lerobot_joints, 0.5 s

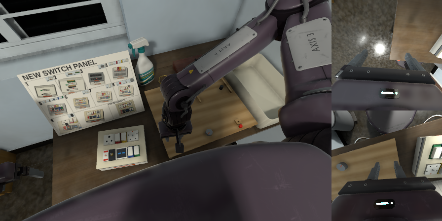R joints 99 32 -127 128 -59 -13 9, 307 -125 103, 0 0 -100, 17 99 0, 41. L joints 94 92 -113 116 -73 -8 112, 332 421 126, 0 0 -100, 0 -100 0, 110. Torso joints 742. Base. Head -20 60. Camera 117 -20 696, 47 -17 -87, -34 -94 0
{"right_j1.pos": 99.3, "right_j2.pos": 32.4, "right_j3.pos": -127.4, "right_j4.pos": 127.9, "right_j5.pos": -58.7, "right_j6.pos": -12.6, "right_j7.pos": 9.0, "right_grip.pos": 37, "left_j1.pos": 94.3, "left_j2.pos": 92.2, "left_j3.pos": -113.0, "left_j4.pos": 115.6, "left_j5.pos": -73.1, "left_j6.pos": -8.1, "left_j7.pos": 112.2, "left_grip.pos": 100, "t1.pos": 742.1, "forward.pos": 0.0, "left.pos": 0.0, "turn_left.pos": 0.0, "pan.pos": -20.0, "tilt.pos": 60.1}

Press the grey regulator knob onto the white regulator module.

{"right_j1.pos": 94.8, "right_j2.pos": 66.7, "right_j3.pos": -125.7, "right_j4.pos": 132.4, "right_j5.pos": -64.4, "right_j6.pos": -19.1, "right_j7.pos": -62.7, "right_grip.pos": 37, "left_j1.pos": 93.1, "left_j2.pos": 92.1, "left_j3.pos": -112.1, "left_j4.pos": 115.3, "left_j5.pos": -72.7, "left_j6.pos": -8.1, "left_j7.pos": 112.0, "left_grip.pos": 100, "t1.pos": 743.8, "forward.pos": 0.1, "left.pos": 0.0, "turn_left.pos": 0.0, "pan.pos": -19.9, "tilt.pos": 60.1}
